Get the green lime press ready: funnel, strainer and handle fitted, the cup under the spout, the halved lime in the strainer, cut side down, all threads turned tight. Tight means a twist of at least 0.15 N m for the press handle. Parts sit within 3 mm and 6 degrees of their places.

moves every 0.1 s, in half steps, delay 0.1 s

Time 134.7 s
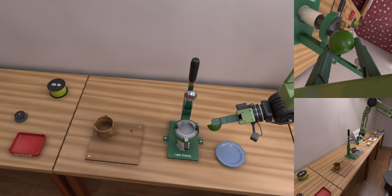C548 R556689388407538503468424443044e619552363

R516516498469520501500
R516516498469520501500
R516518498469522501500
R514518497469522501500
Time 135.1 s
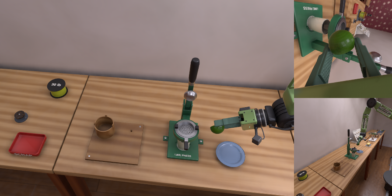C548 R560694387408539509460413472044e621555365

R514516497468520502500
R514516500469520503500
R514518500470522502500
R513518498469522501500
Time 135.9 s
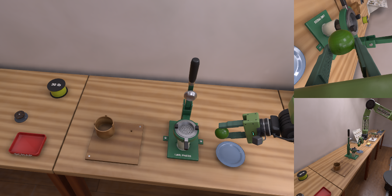C548 R566701386412542519463411528044e623559367

R513516498470522502500
R513518498469522503500
R511516497469522503500
R513516498470522502500
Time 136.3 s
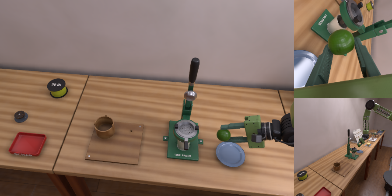C548 R568705386414545523471419551044e623560368

R513516498470522502500
R511518500469522503500
R511518500470524505500
R511516497472524503500
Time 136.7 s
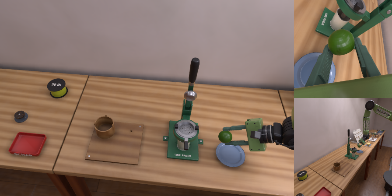C548 R571708386417549527483433572044e623561369

R511516497472524503500
R511518497472524503500
R511518500472524503500
R511516500472524503500
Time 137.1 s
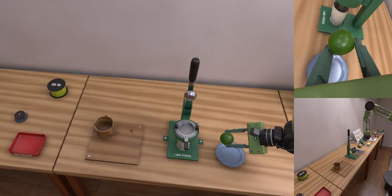C548 R573713385421554531502452588044e623563370

R513516498472524503500
R511518497472526503500
R510516498472526503500
R510516498473526505500
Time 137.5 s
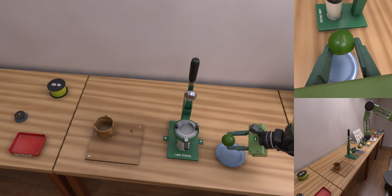C548 R576716385426558533520472594044e622564370

R513516498473526505500
R511516497473526505500
R510514498475526506500
R508518500477524503500
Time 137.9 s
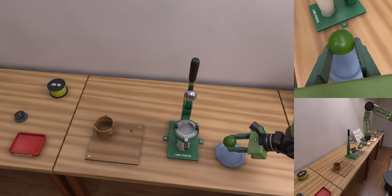C548 R578719385430562535537490592044e621564370

R510530498484516502500
R513540496493508502500
R511542497496504501500
R506532500
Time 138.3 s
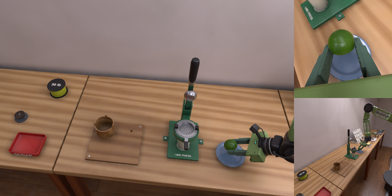C548 R581726384432564536547500588044e621569373

R500516500
hold
hold
hold
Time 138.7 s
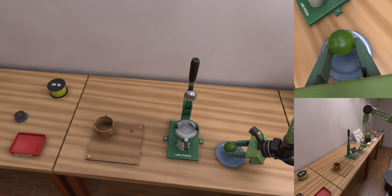C548 R581730384432564536547500588044e621574375

hold
R500508497499500496500
R499518496497500492500
R497520497497500492500
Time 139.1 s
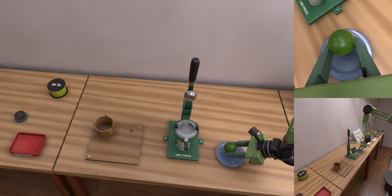C548 R581731384434566536547500588044e621574375

R500518497497500494500
R501514499499500496500
R500512500499500499506
hold
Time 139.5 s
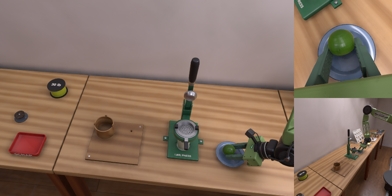C548 R580734383437569534547500588045e618576375

R500504500
hold
R500500500500500500507
hold
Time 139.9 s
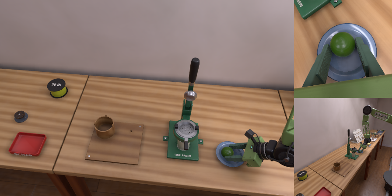C548 R580735383436569534547500588056e618576375

hold
hold
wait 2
R494496503500500497500
R489490506
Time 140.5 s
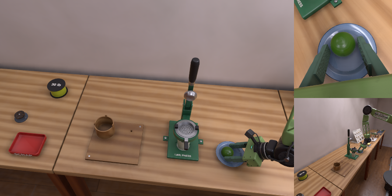C548 R580735383437569534547500588057e618576375

R486488506499500499500
R489490506499500499500
hold
R497498500
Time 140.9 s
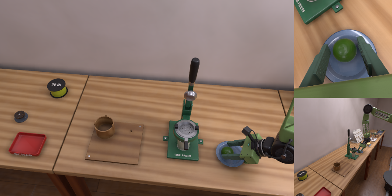C548 R578733385438571534547500588057e615573373

hold
R500500500500500500491
hold
hold
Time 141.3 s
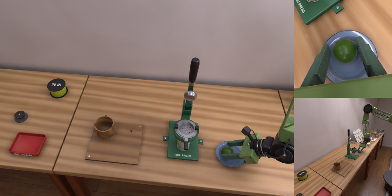C548 R578733385438571534547500588048e615573373

hold
R500500500500500500496
hold
hold
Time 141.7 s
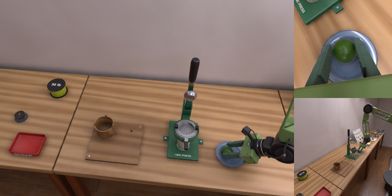C548 R578733385438571534547500588044e615573373

hold
R500492500
R500478500
R500470500
R500472500
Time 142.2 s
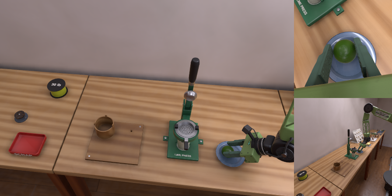C548 R578729385438571534547500588044e615569371

R500480500
hold
R500498500
hold
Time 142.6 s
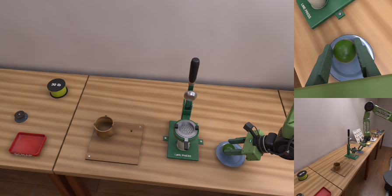C548 R578726385438571534547500588044e616566370

hold
R492484500
R480466500
R466444501
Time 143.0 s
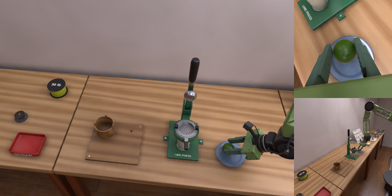C548 R576724385438571534547500588044e615565369

R456432502
R446422504
R442420505
R436426508
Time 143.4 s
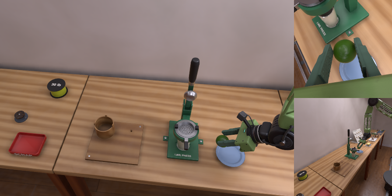C548 R566709385438571534547500588044e609551359

R432432512
R424440518500498500500
R418448518500496500500
R414464523500496500500
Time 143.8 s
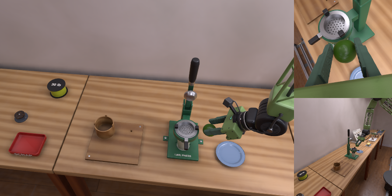C548 R551695388438571533546500589044e600538347

R417480523500496500500
R432506518
R454528513
R475534509
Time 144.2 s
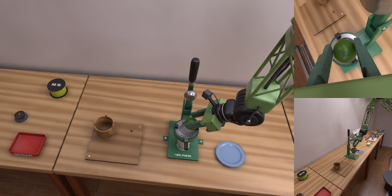C548 R534694393437571531544500590044e588538342

R490526504
R499514499
hold
hold
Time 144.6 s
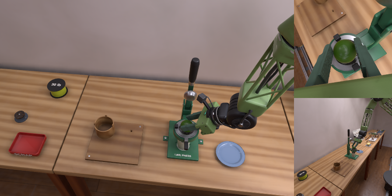C548 R532698393437571531544500590044e587542344

hold
R500506500499498501500
R499512501
R499516501
R500514500
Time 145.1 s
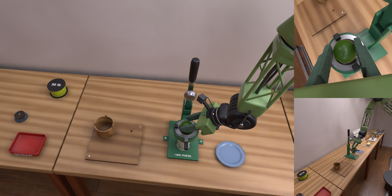C548 R532699393436571530544501590044e587543345

R500514500
R500514500
hold
R500502500
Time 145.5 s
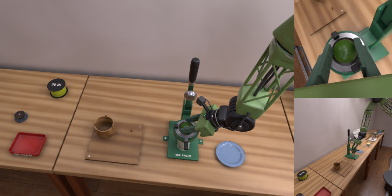C548 R532702393436571530544501590044e586546347

hold
hold
R500500500501500501507
hold
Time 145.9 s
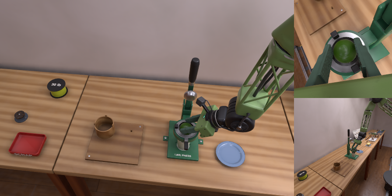C548 R532702393436571531544501590044e586546347

hold
hold
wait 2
R504500499
R508500500500500500487
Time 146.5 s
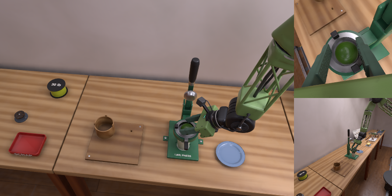C548 R532702393436570531544500590051e586546347

hold
hold
hold
hold
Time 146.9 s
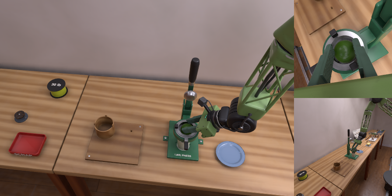C548 R533702393436570531544500590038e586546348

R497500500
R494500500
R494500500
hold
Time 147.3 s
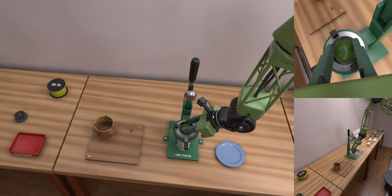C548 R532702393436570531544500590038e586546347

hold
hold
R500500500500500500510
hold
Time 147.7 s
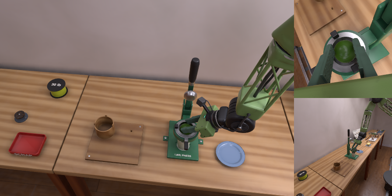C548 R532702393436570531544500590039e586546347

hold
hold
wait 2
R501482499
R507460496
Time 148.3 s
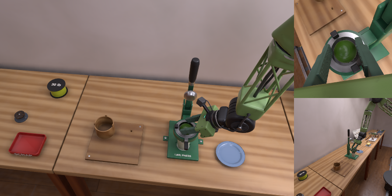C548 R532702393436570531544500590048e586546347

R521442490
R536436482497500500500
R555436475
R569442466500500500511
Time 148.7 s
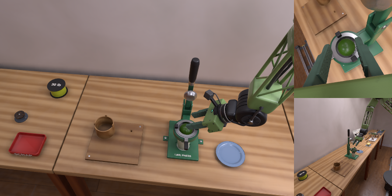C548 R538689390436570530544501590048e591536342

R565454468
R555464472500500500523
R539476482
R525486488
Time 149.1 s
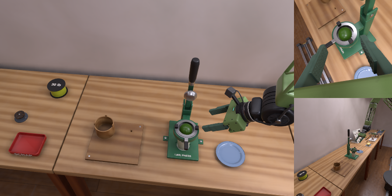C548 R552679384436570531544501590071e604524335

R511496494
R503500497
R500500500501500499500
hold
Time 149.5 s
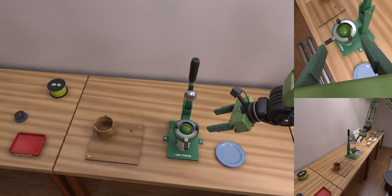C548 R554679383436570531544500590071e605523335

hold
hold
hold
hold
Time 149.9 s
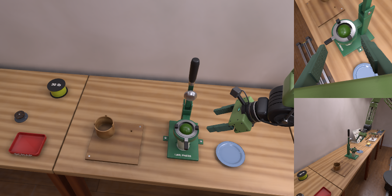C548 R554679383436570531544500590071e605522335

hold
hold
hold
hold
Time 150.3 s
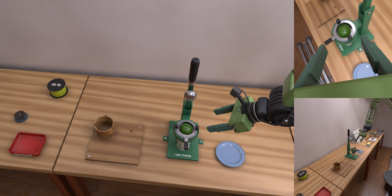C548 R554679383436570531544500590071e605523335

done
